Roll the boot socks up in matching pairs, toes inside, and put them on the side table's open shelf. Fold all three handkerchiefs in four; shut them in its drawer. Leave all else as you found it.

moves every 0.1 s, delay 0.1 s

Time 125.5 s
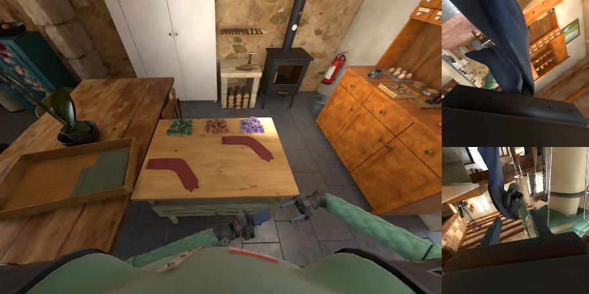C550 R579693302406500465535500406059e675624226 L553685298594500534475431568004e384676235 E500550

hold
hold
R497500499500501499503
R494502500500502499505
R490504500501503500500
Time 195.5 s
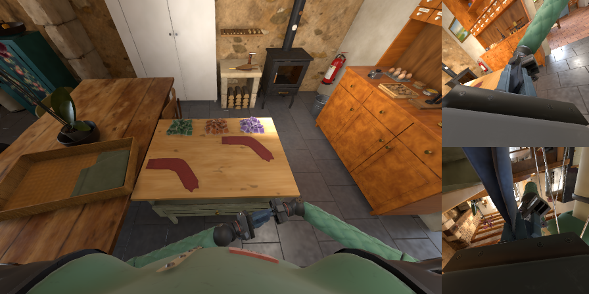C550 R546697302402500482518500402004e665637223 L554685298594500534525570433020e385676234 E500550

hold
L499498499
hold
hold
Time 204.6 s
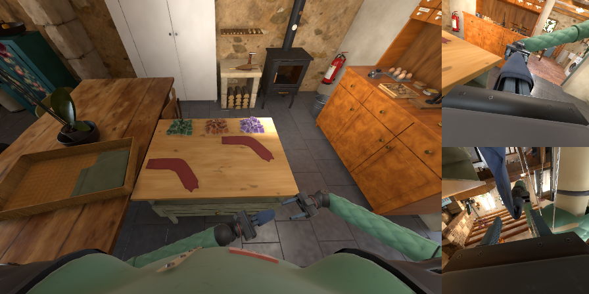C550 R580691305404500472528500404059e676621225 L553685298594500534534489407004e384676234 E500550

hold
hold
hold
hold
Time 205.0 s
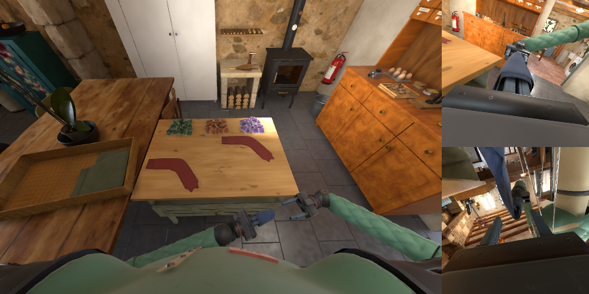C550 R580691305404500472528500404059e676621225 L553685298594500534534489407004e384676234 E500550

hold
hold
hold
hold
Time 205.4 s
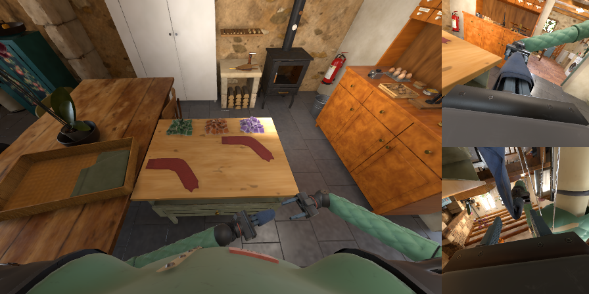C550 R580691305404500472528500404059e676621225 L553685298594500534534489407004e384676234 E500550

hold
hold
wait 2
L499498499509500503500
L499498499518500507500
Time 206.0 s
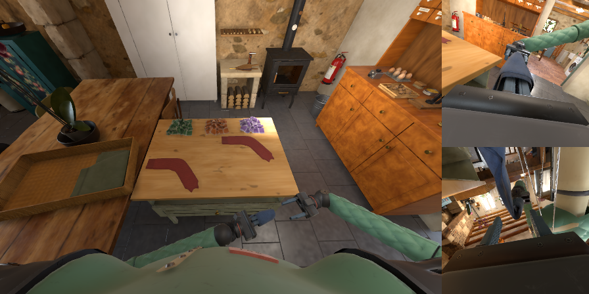C550 R580691305404500472528500404059e676621225 L553685298594500534534495406004e384676234 E500550

L499499499527500510500
L499499499535500513500
L499499499539500514500
L499498499540500514500
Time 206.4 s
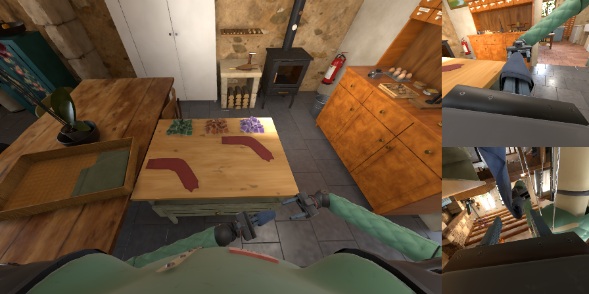C550 R580691305404500472528500404059e676621225 L553685298594500534532537413004e384676234 E500550

L499499499539500514500
L500499499538500514500
L500499499538500514500
L499499499539500514500
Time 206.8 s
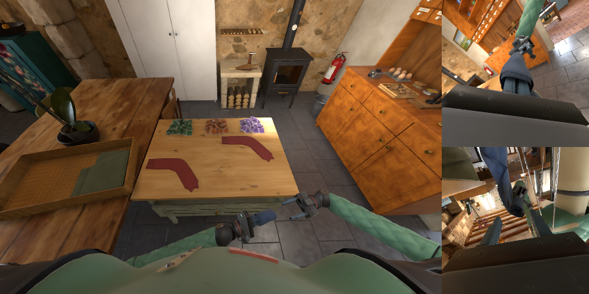C550 R580691305404500472528500404059e676621225 L554685298594500534519584449004e384676234 E500550

L499499499539500514500
L499498499538500514500
L499498499538499514500
L499499499538500514500
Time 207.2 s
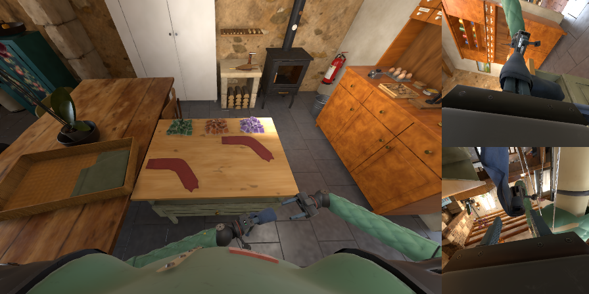C550 R580691305404500472528500404059e676621225 L553685298594500534496599512004e384676234 E500550

L499499499539500514500
L499499500539500514500
L499499499538500514500
L499499499537500514500
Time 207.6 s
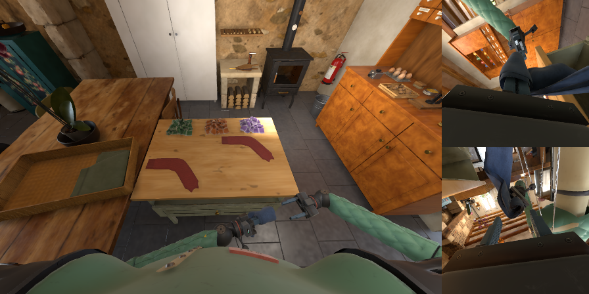C550 R580691305404500472528500404059e676621225 L553685298594500534477573564003e384676234 E500550

L499499499531500511500
L499499499522500508500
L499499499512500504500
hold
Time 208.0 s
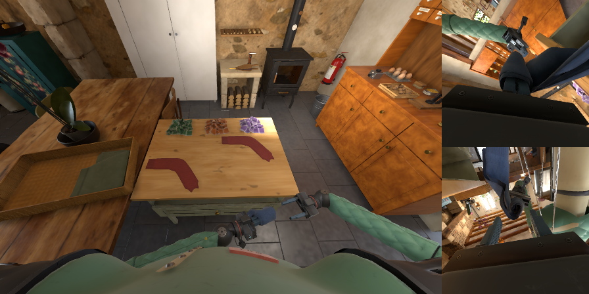C550 R580691305404500472528500404059e676621225 L553685298594500534469544584003e385676234 E500550

hold
hold
hold
L499499499
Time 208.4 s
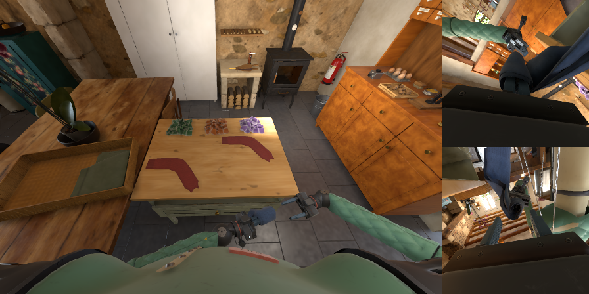C550 R580691305404500472528500404059e676621225 L553685298594500534469544585003e385676233 E500550

hold
hold
hold
hold
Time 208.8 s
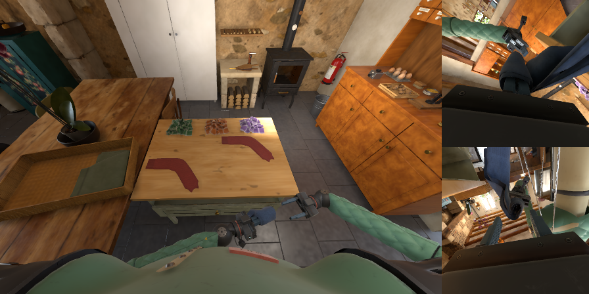C550 R580691305404500472528500404059e676621225 L553685298594500534469544584003e385676233 E500550

hold
hold
hold
hold
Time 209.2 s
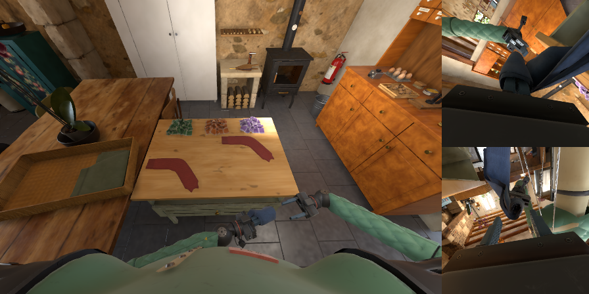C550 R580691305404500472528500404059e676621225 L553685298594500534469544584003e385676233 E500550

hold
hold
hold
hold
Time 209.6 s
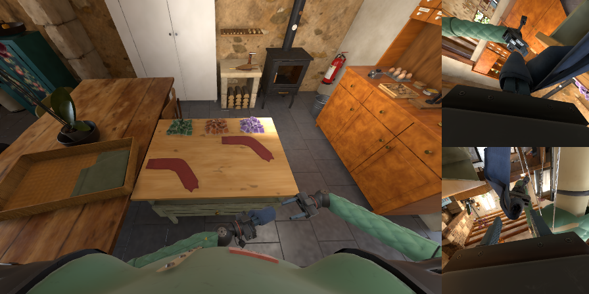C550 R580691305404500472528500404059e676621225 L553685298594500534469544584003e385676233 E500550

hold
L499503499500500501500
L498508500
L496517501500500503500
